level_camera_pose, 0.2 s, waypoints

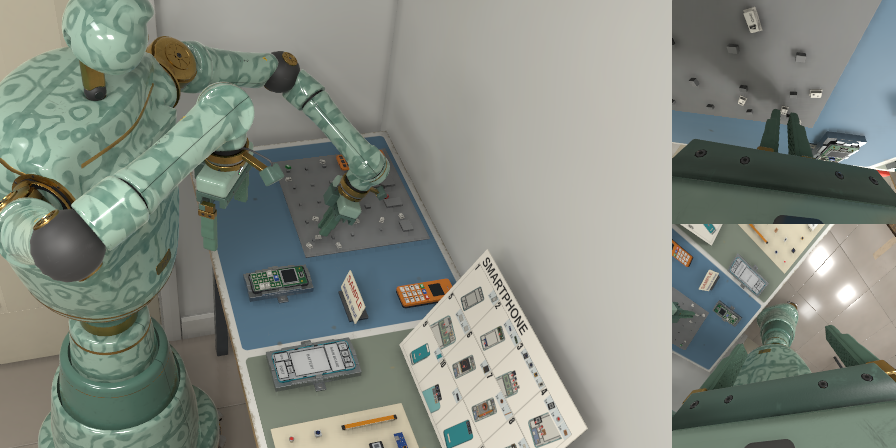R -105 955 998, -1 100 0, -31 0 -95, 110. L 75 1428 1476, -42 90 -6, 14 0 -99, 12. Base. Camera 1465, 5 69 72, 100 -7 0
R474739500499600500469500405110 L519857619458590494514500401012 B500500500

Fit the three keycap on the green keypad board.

L518860619458590494514500401012
